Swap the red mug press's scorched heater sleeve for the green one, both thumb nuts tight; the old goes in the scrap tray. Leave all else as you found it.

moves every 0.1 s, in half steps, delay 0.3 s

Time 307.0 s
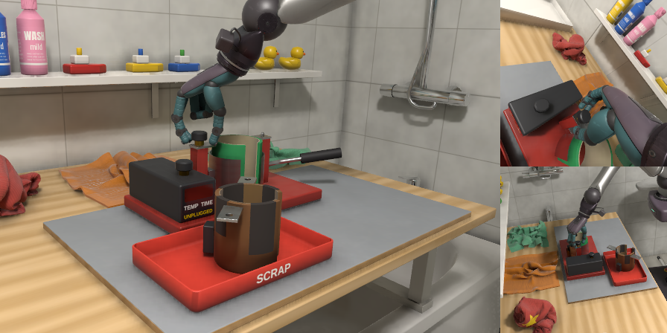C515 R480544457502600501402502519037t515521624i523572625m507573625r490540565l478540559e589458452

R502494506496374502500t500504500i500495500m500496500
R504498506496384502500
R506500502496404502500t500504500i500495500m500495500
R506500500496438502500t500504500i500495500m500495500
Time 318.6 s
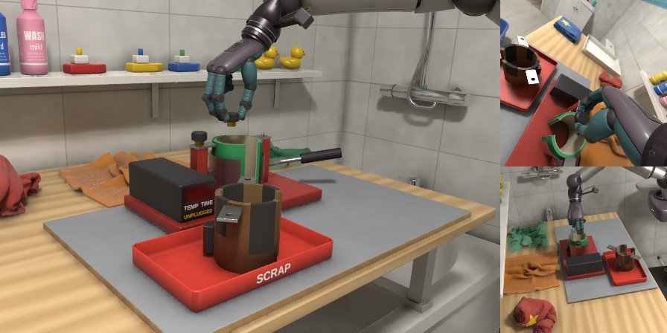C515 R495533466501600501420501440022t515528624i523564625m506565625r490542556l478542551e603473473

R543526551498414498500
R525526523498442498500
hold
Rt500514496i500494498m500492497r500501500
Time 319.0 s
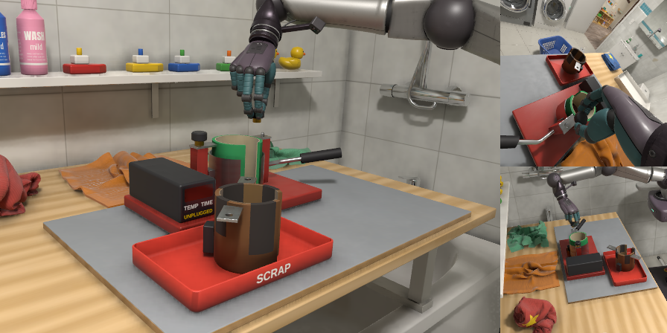C515 R507535482499600501473500404022t515528624i523564625m506565625r490542556l478542551e594489475

R506502500500496498500t500511497i500496499m500494498
hold
hold
hold
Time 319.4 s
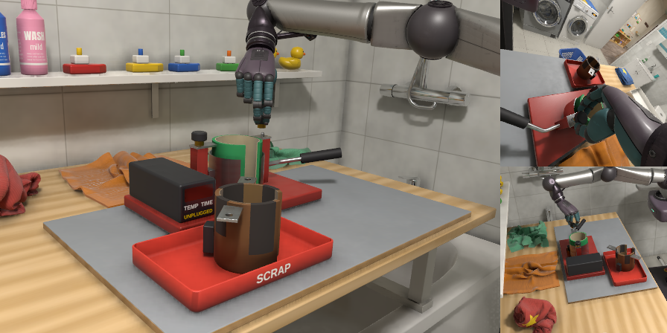C515 R509538484499600500491500400022t515528624i524564625m506565625r490543556l478542551e585493470

hold
R504500496
R504502494
R504504496
R504508498
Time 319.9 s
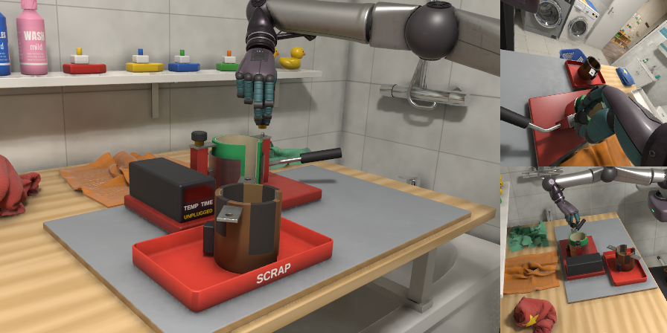C515 R509538484500600500491500400022t515527624i524564625m506565625r490543556l478542551e584494470

R504512500
R504514498
R504512498
R504508500500504500500
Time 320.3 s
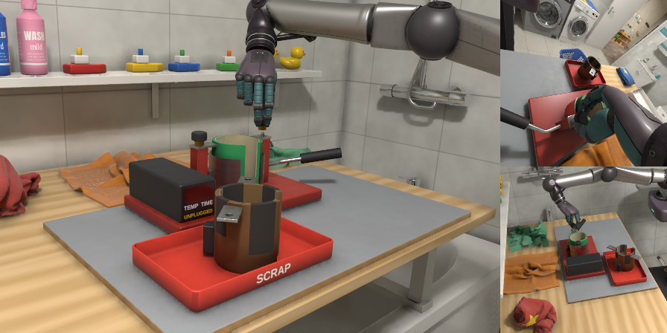C515 R509539484500600500491500400022t515527624i524564625m506565625r490543556l478542551e585494470

R502504498500528500500t500512497
R502502500500556500500t500514497i499495499m500493498
R504502500502590500500t500516496i499494498m499492497e622472563
R504502500500614500500
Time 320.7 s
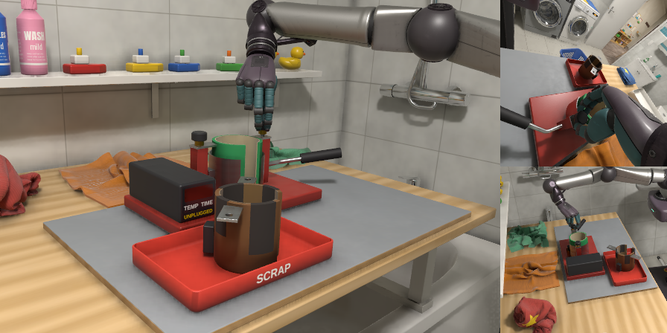C515 R509541484500600500490500401022t515527624i524564625m506564625r490543556l478542551e587494472

R502502500500628502500t501516496
R502502500500634502500
R502502500500636502500
R502504498500636502500
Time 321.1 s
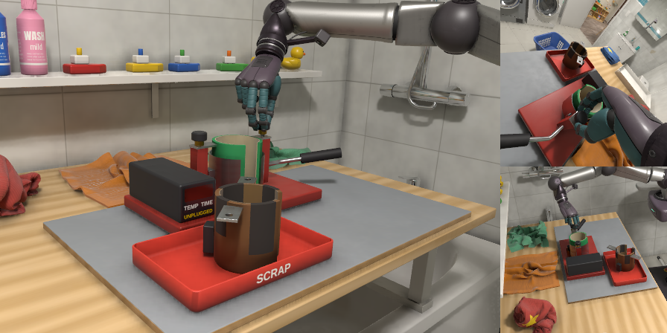C515 R509541484501600501451501413022t515528624i524564625m506564625r490543556l478542551e601490479

R504504498500632502500
R504506498500628502500
R504506500500622502500
R504506500502618502500
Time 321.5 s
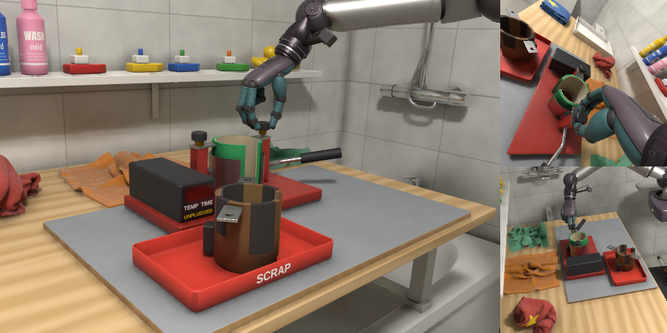C515 R509541484502600500405502470022t515527624i524564624m506564625r490543556l478542551e618472478

R506504500502616502500e392414325
R506502500502616502500
R506500502502618502500
R504500502502624502500
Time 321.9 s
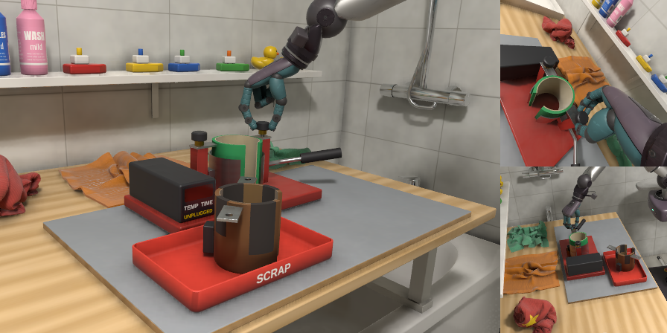C515 R509541484502600499408502539021t514528624i524563624m506565625r490543556l478542551e609447455

R504500500504630500500
R504502500504634500500
R504502500504636498500e403568470
R504502500502636498500
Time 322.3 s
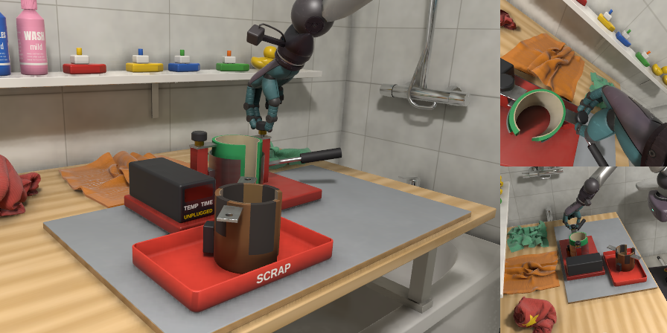C515 R509541484500600498451502587021t514528624i524564624m506565625r490543556l478542551e593441432

R504502498500636498500
R504502498500636498500
R504502498500632498500t503516495i498494499
R504502496500618498500
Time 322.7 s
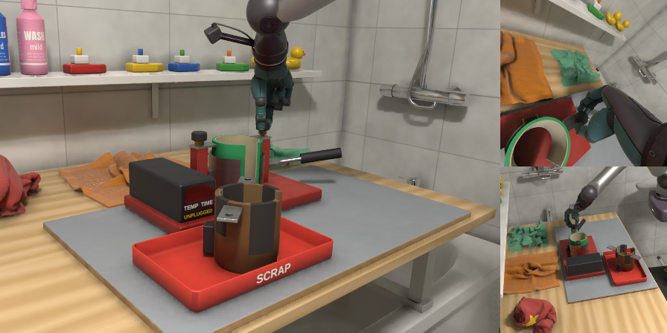C515 R509541484499600500525501597021t514528624i524564624m506565625r490543556l478542551e578450425

R504502496500598498500
R504502496500564498500
hold
hold
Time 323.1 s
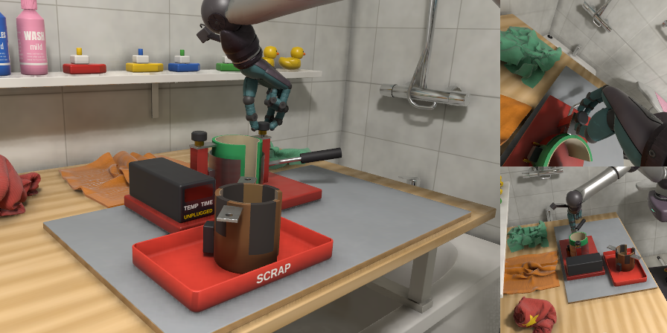C515 R509541484500600500584500554021t515528624i523564625m506565625r490543556l478542551e565469429

hold
hold
Rt500515496i499493498
Rt500507498i500497499m500496499
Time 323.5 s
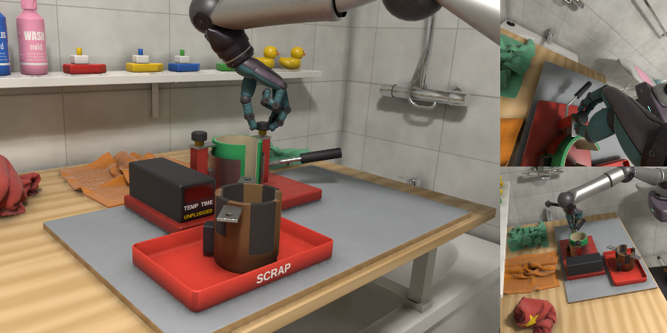C515 R509541484501600501596499529021t516528624i523564625m505565625r490543556l478542551e561479433

R502500498498494502500t500499500i500501500m500501500
R502500498498470502500t500498500i500503500m500502500
R502500498500442502500t500496500i500504500m500504500
R504498498500410500500t500494500i500507500m500506500r500499502l500499502e541398459
R504496498500388500500t499495500m501507500r500497504l500499503
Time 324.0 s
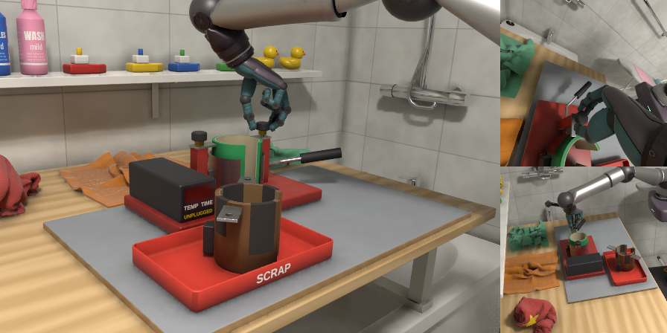C515 R509541484500600500595500531024t516527624i524565625m505566625r490543556l478542551e561479433

R504496498500374500500t499498500i500503500m501504500r500498506l501498506
R504496498502368500500r500499504l500499503
R504498496502366500500m500499500
R504498496500364502500r500500502l500500502e592416508
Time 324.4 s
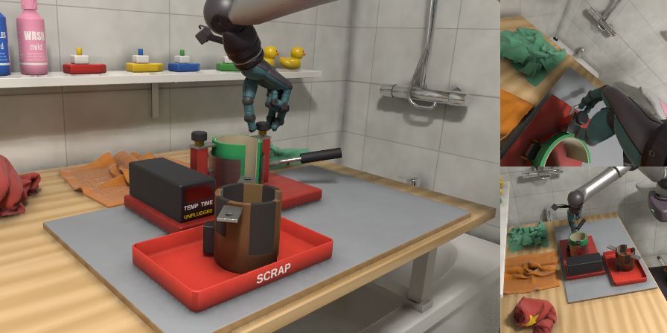C515 R509542484500600499569500573036t516521624i524572625m506573625r490541559l478541553e567465428

R504498496500364502500
R504496498500366502500r500500502
R504496498500372502500r500500502l500500502
R502498498500376502500r500500502
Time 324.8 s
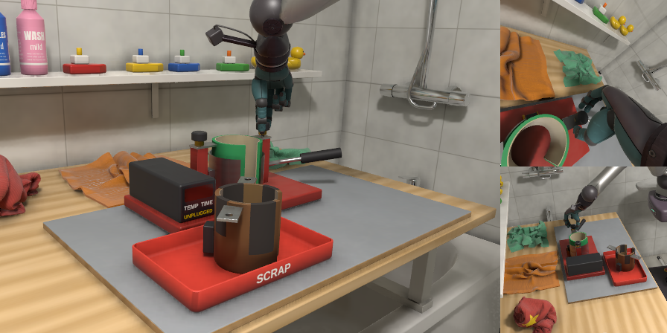C515 R509542484501600499490501599036t515522624i524572625m506572625r490541563l478540557e585445426

R502498500500382502500e601514630
R502496502500386504500r500500501
R502494504500386504500l501499501
R500488506500384504500
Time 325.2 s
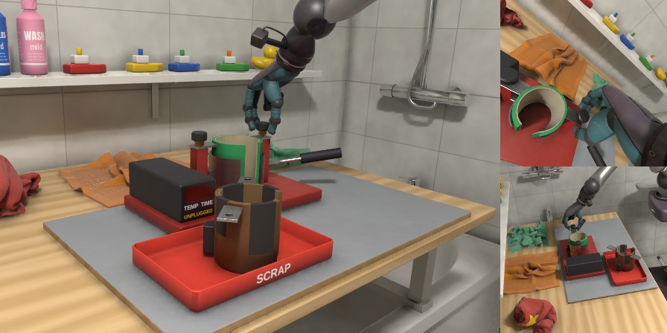C515 R509542483502600499433502574036t515522624i524572625m506572625r490540565l478540559e595441434

R502486508498380504500
R502486510496376504500
R504488510496372504500e513674612
R504494508496368504500
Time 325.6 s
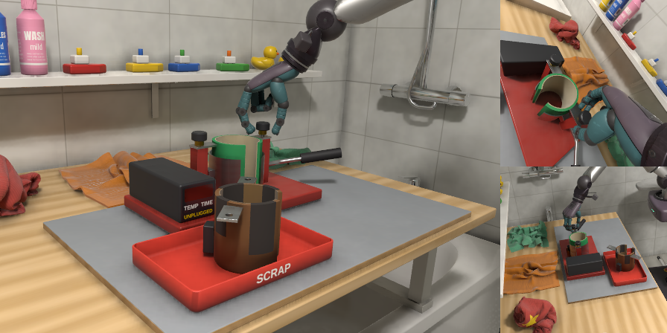C515 R509543483503600501401503517036t515522624i524572625m506572625r490540566l479539560e612451460

R506498506496366502500
R504500504496366502500
R504500500496368500500t500504500i500496500m500495500
R504500498496382500500
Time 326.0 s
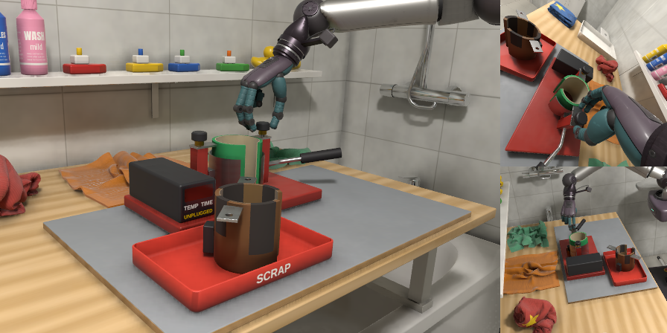C515 R509541484501600502415502447036t515522624i524572625m506572625r490540566l479539560e617477480

R504500498498404498500i500496500m500495500
R506498498498440498500t500503500i500496500m500495500
R506498498500476498500t500503500i500496500
R506498500500520498500i500496500
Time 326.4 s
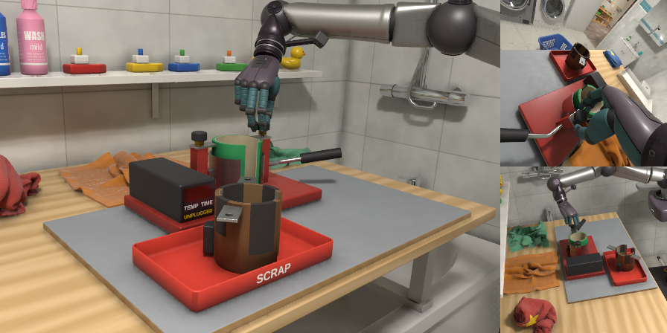C515 R508542484499600501471500404029t515525624i524569625m506568625r490540566l479539560e597491477

R506498500500556498500i500499500e577486542
R506498500500592500500t501509498i499497499m500496498r500500498l500500498
R506498500500616500500t502515496i499494498m500493497r500500497
R504496500500630502500t503515496i499493498m500492497l501500497
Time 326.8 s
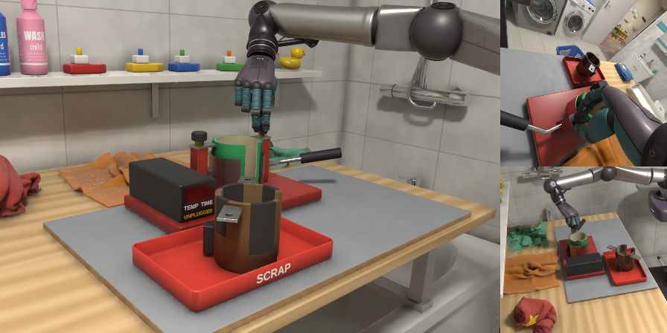C515 R508542484500600500482500402024t515526624i524566626m506565625r490540566l479539560e587494472

R504498498498634502500t502515496i499491498m500491497r500500497
R504498498498636502500r500500497l501501497e593386478
R504498496498636502500
R504500496500632502500t503516496r500500497l500500498
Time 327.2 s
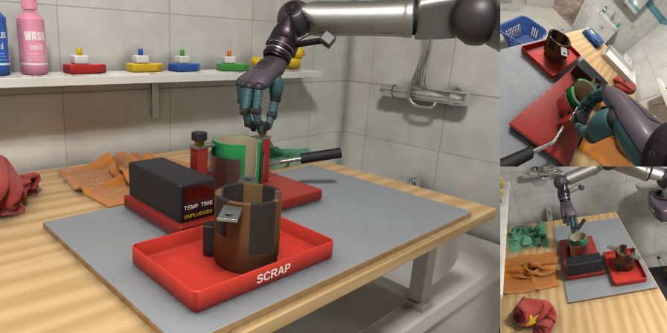C515 R509542484501600501427502431022t515528624i524565625m506564625r490540563l479539557e608486481

R504500496500626502500l500500498
R504502496500622502500r499500497l500500498
R504500496500618502500
R504500498502616502500t505516496r500501498l500501498
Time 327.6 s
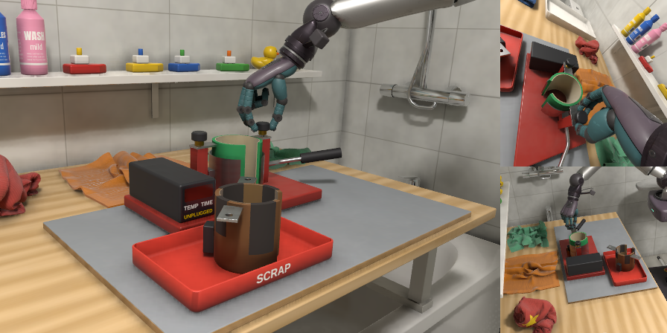C515 R509542484502600500400502508022t513528624i524564625m507564625r491540559l479539554e617458468

R504498498502616502500e392452341
R504498498502620502500
R502498498502626502500m499491497r499501499l500501499
R500498498504632502500
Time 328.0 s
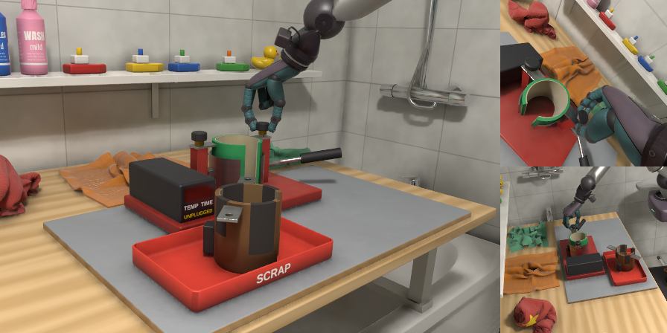C515 R509542484501600499426502567022t514528624i524565625m507564625r490541557l479541552e600442440

R500498498504634500500e405552450
R500498498504636500500r500502499
R500498498502636500500
R500498498502636498500
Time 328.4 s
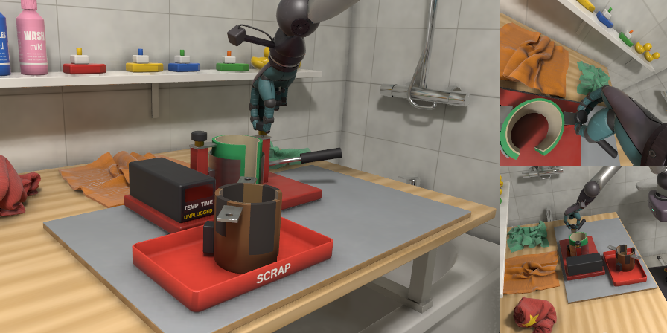C515 R509542484500600499480501598022t515528624i524565625m506564625r490542556l478541551e589443428

R500498498502636498500
R500498498500630498500
R500498498500616500500
R500498498500594500500t503511497i499495498m500495498
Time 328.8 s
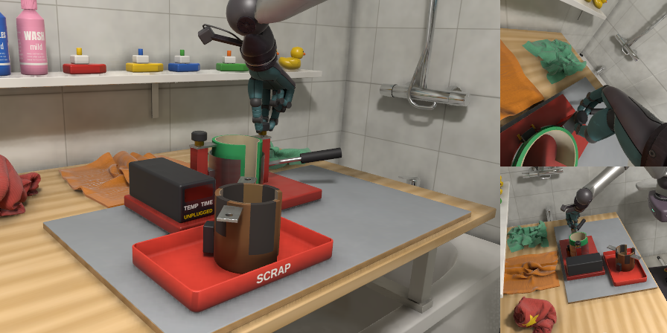C515 R509542484500600500554501584022t514527624i524564625m506563625r490543556l478542551e574455425

R502498498500558500500t501502500i500499500m500499500
R502498500500520500500t500498500i500501500m500501500
R502498500500478500500t500496500i500503500m500503500
R502498500500440500500t501493500i500507500m500507500r500499501l500500501e525430471
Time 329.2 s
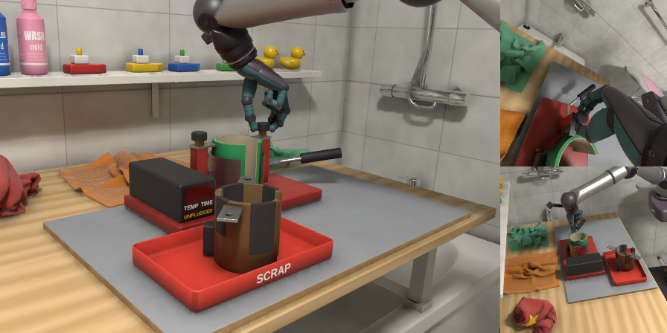C515 R509542484500600500594500534022t514528624i524565625m506565626r490543556l478542551e562477432

R502498498500406500500t501494500m500508499r500498504l500499504
R504496496500384502500t501497500i500504500m500505499l501497504
R504496496502372502500r500498506l501498505
R504496498502368502500r500500504l500500503e585392478
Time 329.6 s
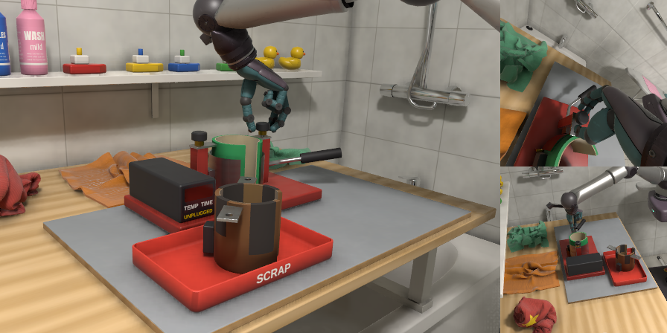C515 R509542484500600500587500549033t514523624i524570626m506570626r490543556l478541551e563474431

R504498496502366500500r500500504l500500503
R504498498500366500500r500500503l500500503
R504498496500364500500m501499501l500500502
R504498496500366502500r500500502l501500502
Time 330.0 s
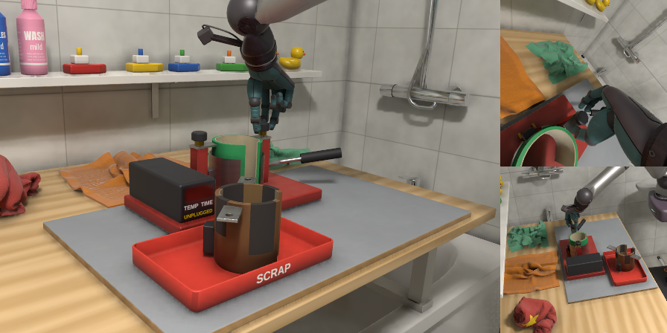C515 R509542484500600500534500594037t515521624i524572626m506573625r490541562l478540557e574454424

R504498498500372502500
R504498498500378502500r500500501
R502496500500382502500e603518638
R502496502500386504500
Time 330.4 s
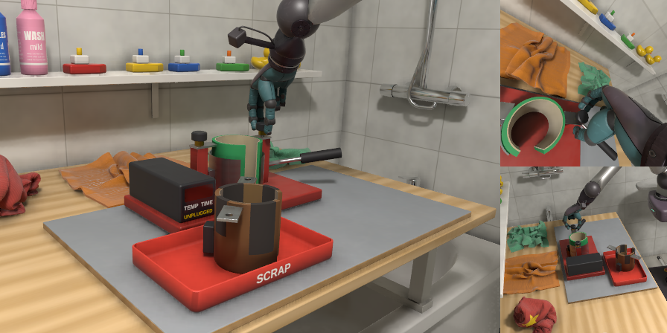C515 R509542484501600499451501587037t515521624i524572626m507572626r490541566l479539560e592441431

R502492504498386504500
R500488506498384506500
R502486508498380506500
R502486510498374506500
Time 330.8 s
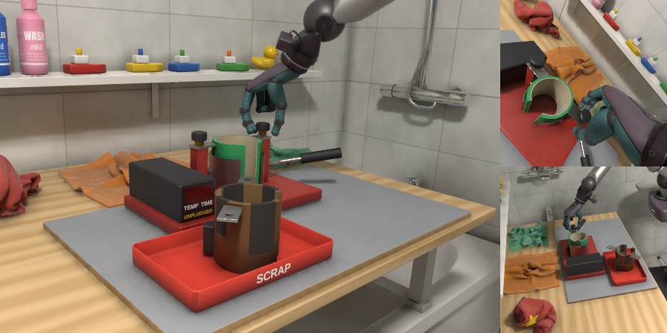C515 R509543483503600500411502545037t515521624i524572626m507572626r490541566l479539560e604444447

R504490510496370504500
R504494508496368502500e453656563
R504498504496366502500e413630526
R504500500496366500500
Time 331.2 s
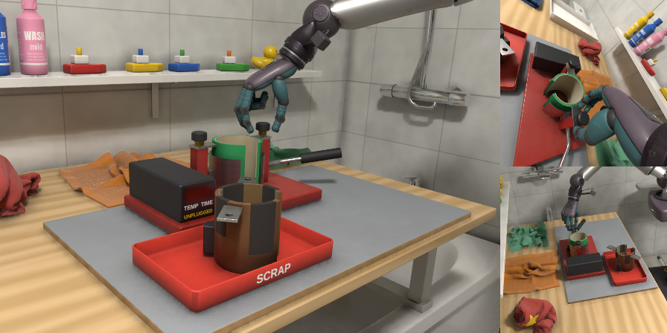C515 R509542484501600502405502469037t515521624i524572626m507572626r490541566l479539560e618471477

R504502500496370500500t500505500i500494500m500494500
R504500498498384498500
R504500498498410498500i500494500m500494500
R506498496498444498500t500504500i500499499m500496499
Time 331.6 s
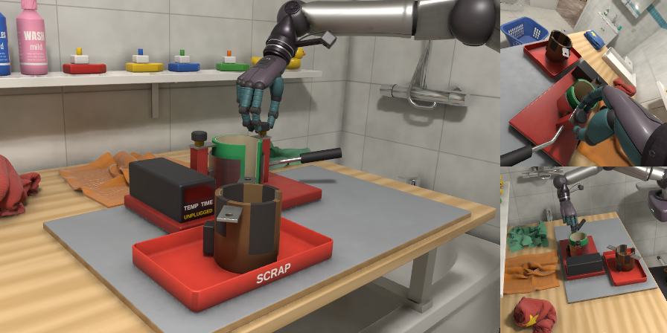C515 R509542484500600501444501417036t515521624i524572626m507572626r490541566l479539560e608486481

hold
Rt500501500
Rt501504499i499496500m499497499l500500499
Rt501511497i499493499m499494498r500500497l500500497
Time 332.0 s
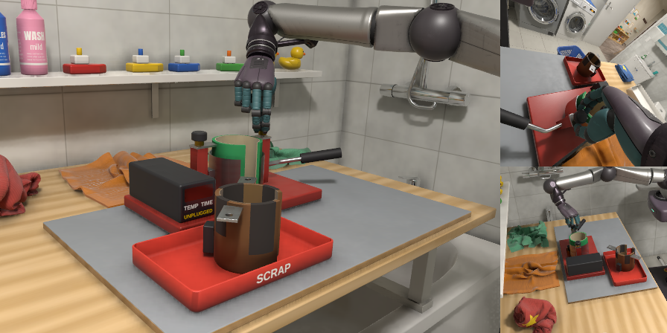C515 R508542484499600500489500401025t515526624i524567625m507565625r490541566l479539560e587494472

R504498500500502500500t502516495i499491498m499491496
R504498500500522500500t501514496i499493498m500492497r500500497
R504498500500550500500t501510498i499494499m500494498r500500497l501501497e571486542
R504498500500584500500t501511498
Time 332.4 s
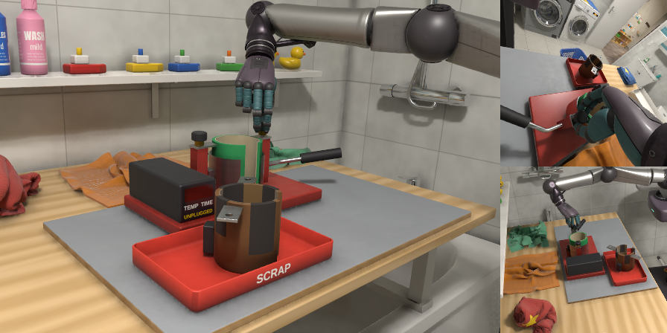C515 R509542484500600500491500400022t515528624i524565625m506564625r490541564l479539558e585495471

R504498500500610500500t502513497i499493499m500493498r500500497
R504498498500626502500t502514496i499492498m500492497r500500497l500500498e647436544
R504498498500632502500t502515496m500491497l500500498
R504498498500634502500r500501497l500500498
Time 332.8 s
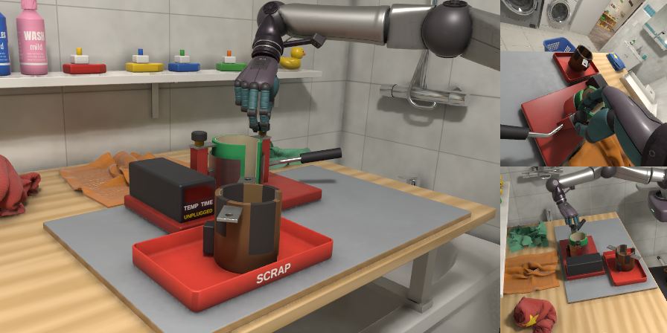C515 R509542484501600500462501407022t514528624i524565625m506564625r490541561l479540555e594492476

R504500498500636502500l500501498
R504500496500634502500
R504502496500628502500
R504502496500622502500t504516496r499501499l500501499
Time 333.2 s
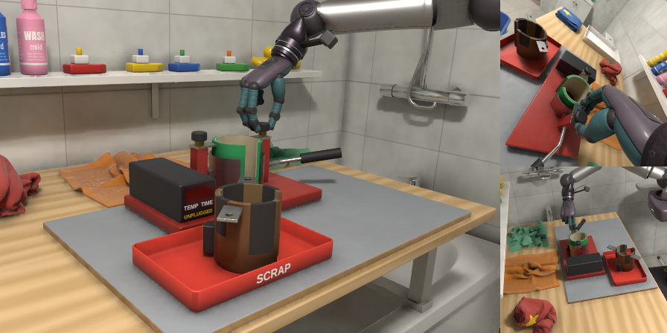C515 R509542484502600501410502457022t514528624i524565625m506564625r490541558l479540553e615479480

R504502496500616502500e408374332
R504500498502612502500
R504500498502614502500
R504498498502616502500e396474354
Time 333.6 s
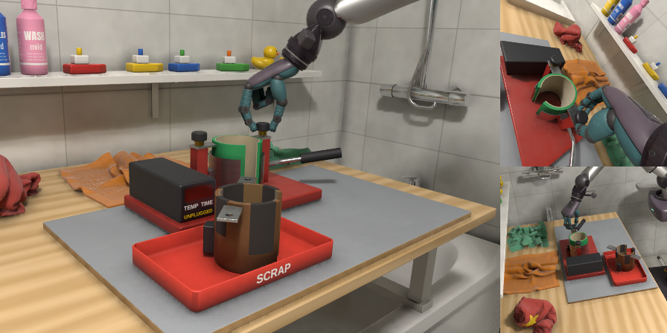C515 R509542484502600499404502528021t513528624i524564625m506564625r490542556l478542551e614453464

R502498498502622502500
R502498498504628500500t505515496i498492498r500501500
R500498498504634500500
R500498498504636498500e403562464
